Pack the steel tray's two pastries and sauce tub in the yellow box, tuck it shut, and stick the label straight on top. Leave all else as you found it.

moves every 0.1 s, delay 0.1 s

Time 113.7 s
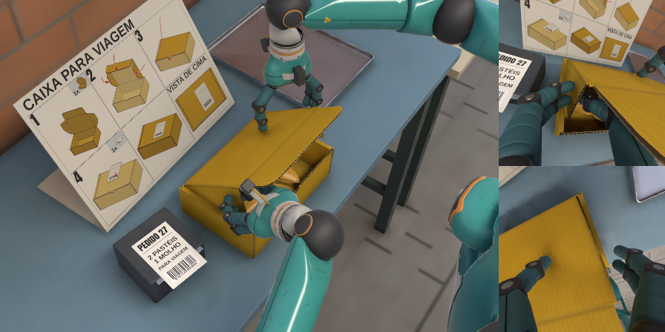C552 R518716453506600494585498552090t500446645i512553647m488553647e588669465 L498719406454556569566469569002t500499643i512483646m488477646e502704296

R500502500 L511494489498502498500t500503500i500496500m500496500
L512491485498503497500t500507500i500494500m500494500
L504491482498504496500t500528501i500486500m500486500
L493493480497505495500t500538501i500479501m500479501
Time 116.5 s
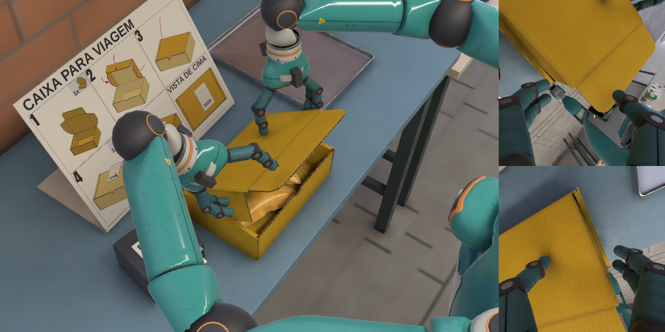C552 R518717452508599491586497551091t500446645i512553647m488553647e587670464 L501706401563575519569434530090t500554645i512447647m488447647e492676323

L505504504499502499500
L503503503
hold
Rt500502500
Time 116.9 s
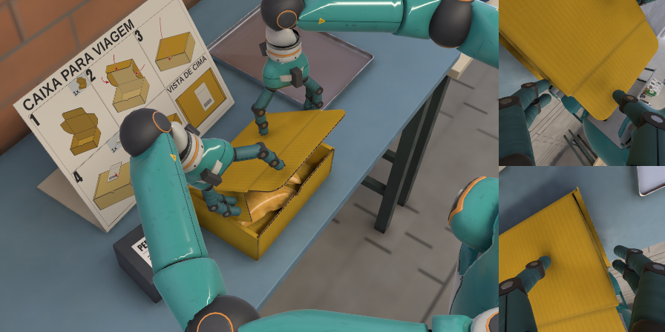C552 R518717452508599491586497551091t500446645i512553647m488553647e587670464 L503707403565575517569434529090t500554645i512447647m488447647e492677325

hold
hold
R501502500500499498500 L501498500499498498500
R501502500500497498500 L501496500499497497500
R500501499500497498500 L501495500499498497500
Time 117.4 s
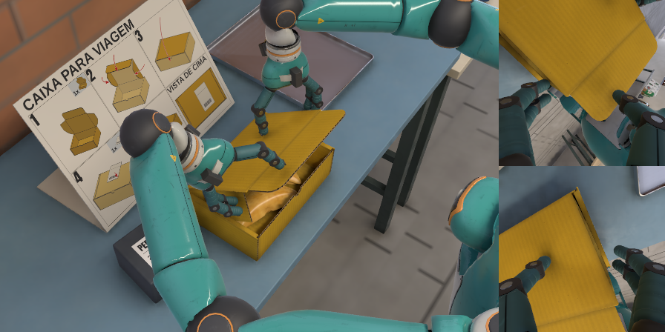C552 R518718452510599490585497553091t500446645i512553647m488553647e587669464 L503706403566573518567432532090t500554645i512447647m488447647e492677325

R499501499500497498500 L502496501499498498500
R498501497e495493496 L504498504499499499500
R496501494e495492496 L506500506
R494501491t500500501 L507500509
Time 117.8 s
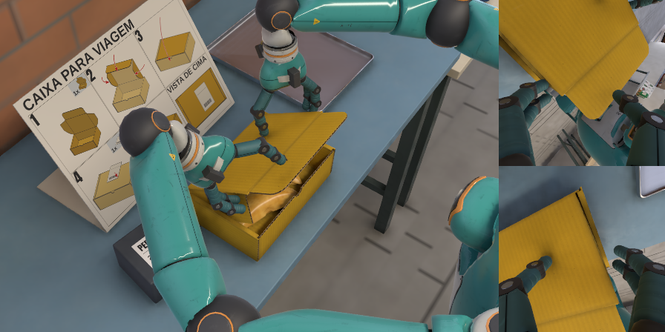C552 R517717451511599491584496555089t500448645i512553647m488553647e585667462 L504705404567572518565432534091t500554645i512445647m488447647e493676326

R494501490500500499500 L507500510i500503500
R495500491 L506499510
R495500492t500499500m500493500 L505500509i500508501
Rt500502500i500496500m500494501 L504501507i500511502
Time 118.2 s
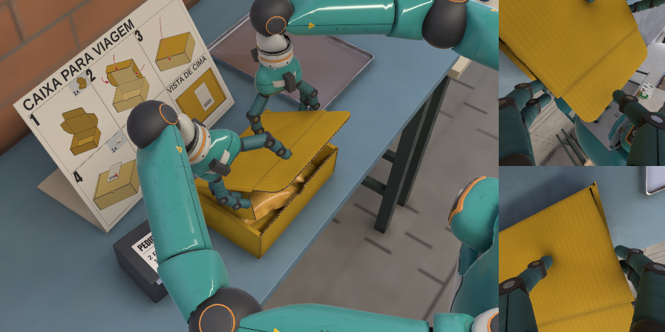C552 R516718449512599491584495554094t500448646i512556646m488563645e583667461 L506705407566573517565433535094t500554645i512438645m488447647e493676328

R497500494t500507500i500491501m500489502 Li500514502
Rt500513500i500485501m500483503 Li500515502
Rt500521498i500479500m500476502 Li500517503
R499500495t500525498i500475500m500472502 Li500518503
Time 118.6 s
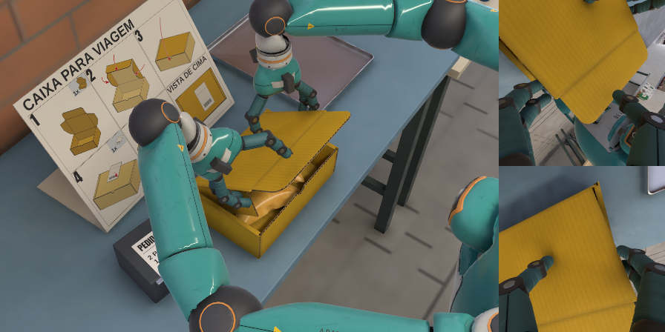C552 R515717449511599491584496554090t500452646i512556646m488563646e583667461 L506705407566573517565433536094t500554645i512439645m488447647e493676328

Rt500524497i500474499m500472501 Li500520503
Rt500518498i500477500m500475501 Li500521503
Rt500512499i500480500m500479501 Li500522502
Rt500505500i500485500m500483501 Li500523502
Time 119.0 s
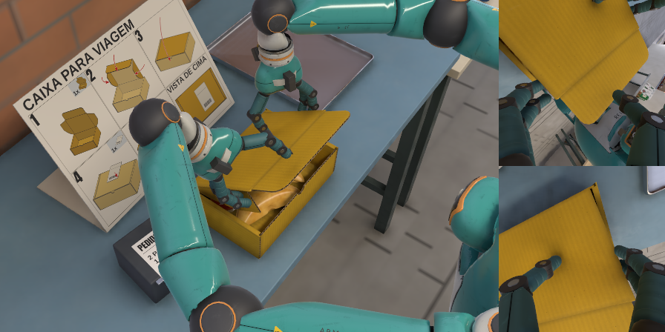C552 R516717449510599490585497553077t500462645i512553647m488559646e584667461 L506705407566573517565433536093t500554645i512441645m488447647e493676328

Rt500500501i500488500m500487501 Li500523502
Rt500495501i500492500m500491501 Li500524502
Rt500493501i500494500m500492501 Li500525502
Rt500491501i500495501m500494501 Li500525501
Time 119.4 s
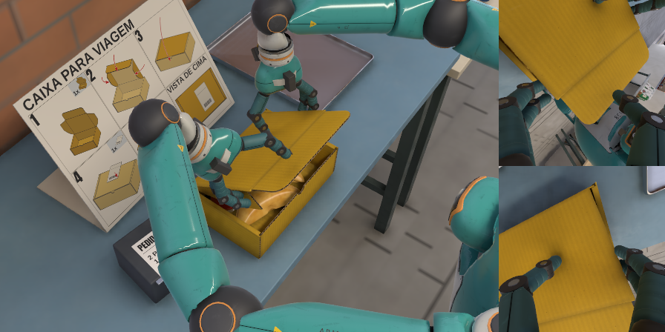C552 R516717449510599490584496553079t500461645i512554646m488561646e584667461 L506706407566573517565433536092t500554645i512443646m488447647e493676328

Rt500490501i500495501m500494501 Li500526501
Rt500490501i500496501m500494501
Rt500494500i500494500 Li500525501
R499502491502500502500t500500501i500491500m500489501 L508502504507502503500
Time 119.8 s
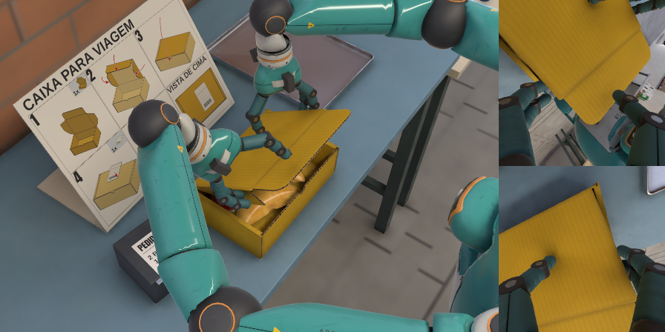C552 R515717449511599491584495554093t500452646i512558646m488565645e583667461 L506706407565574517565433536090t500554645i512447647m488447647e493676328

R500502488504500506500t500506500i500487501m500485502 L511506503512503507500i500523500
R499501488503500506500t500513499i500480501m500478502 L512507502513505511500
R498500490t500521498i500473501m500471503 L511507502512506513500
Rt500523497i500471500m500470502 L509506502510507515500i500520500
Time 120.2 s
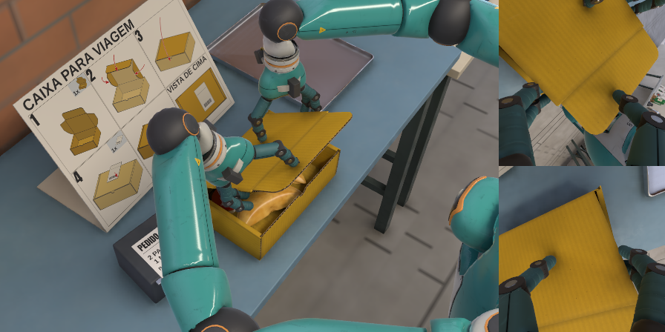C552 R516717447505600495584498554082t500460645i512556646m488562646e586667463 L509710405552581525578442524089t500554645i512450647m488447647e492679320

R497502494t500518498i500473500m500472502 L508505502509507516500i500519500
Rt500512499i500476500m500475502 L507505503507505517500i500518500
R497502493500499500500t500506500i500480500m500479502 L506506504506504518500t500499501
R497501493t500501500i500484500m500483502 L506506506505503519500i500517500
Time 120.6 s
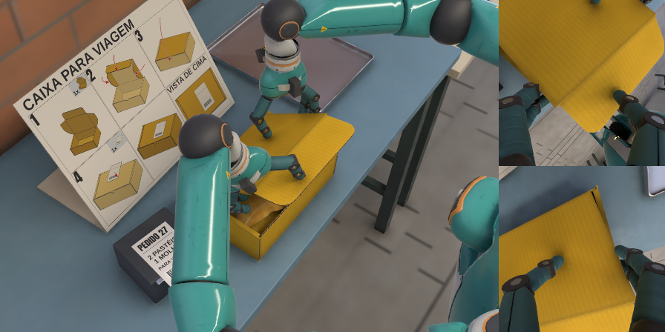C552 R516717448504600495585500553075t500465645i512554647m488559646e587668464 L510713405536589529589458520089t500555645i512451647m488447647e491678315

Rt500495500i500489500m500488501 L506506507504502519500i500515500
R497500493t500492501i500491500m500491501 L505506508504500519500
R497500493501499499500t500489501i500493500m500492501 L504506508504497519500i500512501
Rt500488501i500495500m500494501 L503505509504496519500i500511501
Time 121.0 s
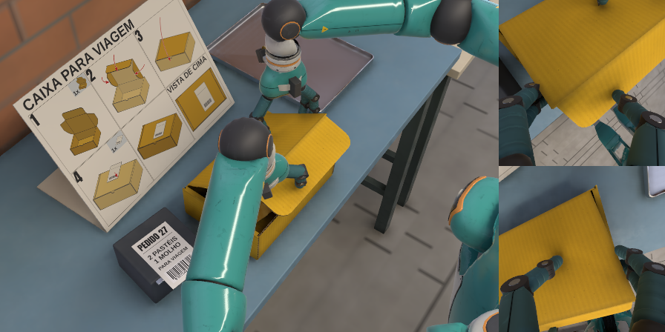C552 R516718448503600496584499554080t500461645i512554647m488561646e587668464 L510716405511594534595480523087t500553646i512452647m488447647e491676314

Rt500490501i500495500m500494501 L501505510504495518500i500510501
R498499494t500493500i500495500m500494501 L501505510504493517500i500509500
R498499494500500500500t500497500i500493500m500492501 L500504510504491516500i500508500
Rt500502500i500490501m500489502 L499503510505490515500i500507500
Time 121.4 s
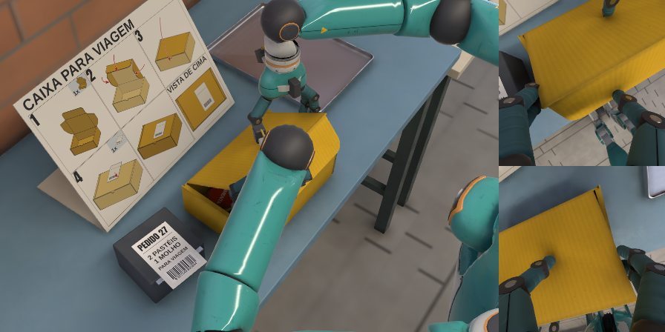C552 R515717448503600496584499554092t500452646i512557646m488564646e587667464 L509719408486592538594500535087t500553646i512453647m488447647e491676316

Rt500508500i500486501m500484502 L499503510505488513500t500501500i500505500
R499500495500500500500t500515499i500480501m500479502 L498502510505487512500i500505501
Rt500520498i500477500m500475502 L498502510505488511500i500504501
L499500508503493508500i500504500
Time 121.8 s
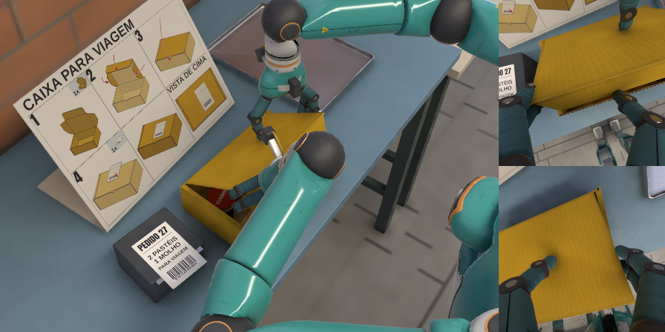C552 R515717448502600497585500553080t500458645i512553647m488558647e587667464 L507720411465585539585511552089t500554646i512450647m488447647e493679322

Rt500511499i500483499m500482501
Rt500504500i500488500m500487501 L500497505501499503500i500505500
Rt500498501i500492500m500491501
Rt500495501i500495500m500494501
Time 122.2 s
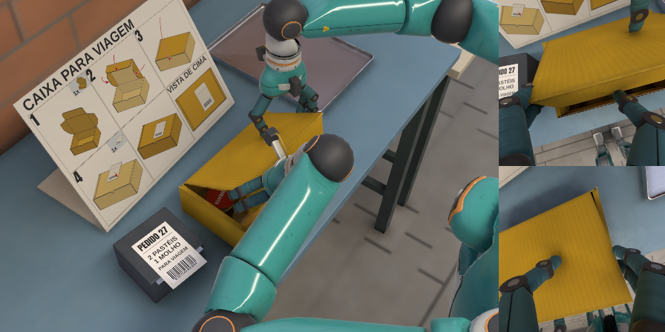C552 R515717448502600497585500553075t500461645i512551647m488556647e587667464 L507721411463584540584511553090t500554645i512447647m488447647e493680322

Rt500492501i500497500m500496501
Rt500490501i500498500m500497500
Rt500490500i500498500m500497500
Rt500493500i500498500m500497500
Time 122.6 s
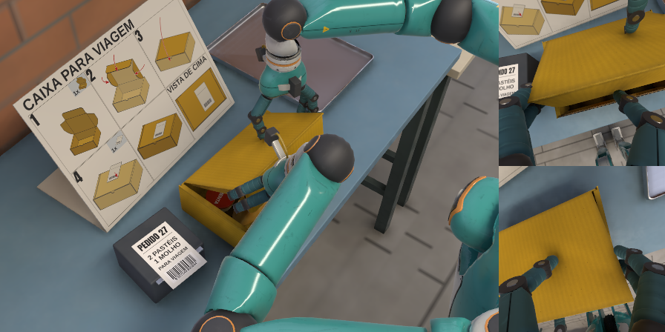C552 R515717448502600497584500554086t500454646i512554647m488559647e587667464 L507721411463584540584512553091t500555645i512446646m488447647e493680323

Rt500495500m500497500 Lt500499500
Rt500496500i500497500
Lt500501500i500506501m500498500
R500502494501500500500t500497500 L500500503501498503500
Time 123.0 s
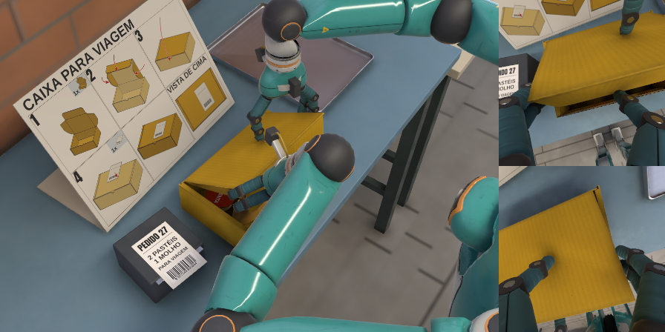C552 R515717448502600497584500554091t500450646i512555646m488561646e587667464 L507720411463584540584512553092t500555645i512446647m488447647e493679323

R502504493502500502500t500496500i500498501m500495501 L501502503501497504500i500505501
R504507492503500504500t500494500i500499501m500494501 L502505502501495505500
R505509491505500506500 L502507502501493505500
R505511491505500507500t500497500i500499500m500497501 L503507502500492503500i500506500
